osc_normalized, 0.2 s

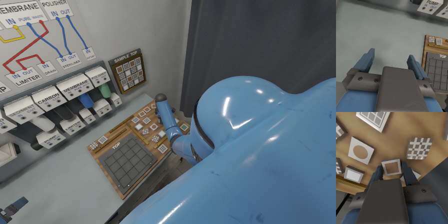R 499 -438 36, 0 0 -100, 66 -75 0, 56. L 491 330 267, 60 0 -80, 0 -100 0, 94. Base. Camera 82 -56 820, 43 -46 -77, -73 -68 0

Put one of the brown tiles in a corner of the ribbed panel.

[0.000, 0.000, 0.000, 0.000, 0.000, 0.000, 0.66, 0.000, 0.000, 0.000, 0.000, 0.000, 0.000, -1.00, 0.000, 0.000, 0.000]
